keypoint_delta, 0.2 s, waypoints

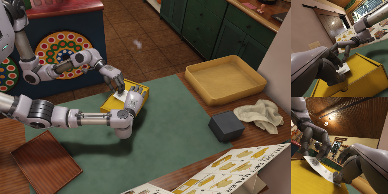R -19 783 763, 13 57 81, 23 -81 54, 38, tips 16 26 122, 23 79 125, 5 79 126, -14 79 121, -35 80 110. L -102 785 791, 34 86 -37, -78 48 40, 22, tips 15 -29 125, 22 -66 125, 5 -65 125, -11 -40 66, -27 -38 59. Base. Camera 888, 4 72 69, 100 -5 0

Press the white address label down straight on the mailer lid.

R494514499494517491505478514t495477500i500500500m500500500r500500500l500500500 L498501500499500500499500500t500500500i500499501m500500500r500500500l500500500 B500500500
